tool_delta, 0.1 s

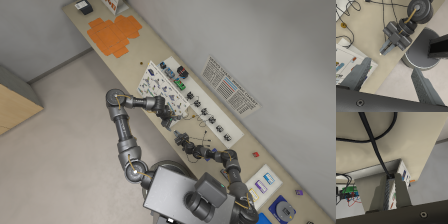R 157 1443 314, -43 57 70, -85 0 -53, 12. L 103 1188 313, 35 92 -17, -43 0 -90, 73. Base. Camera 2284, 6 94 32, 100 -6 0

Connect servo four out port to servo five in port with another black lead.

R518502514499500499489 L500500500 B500500500
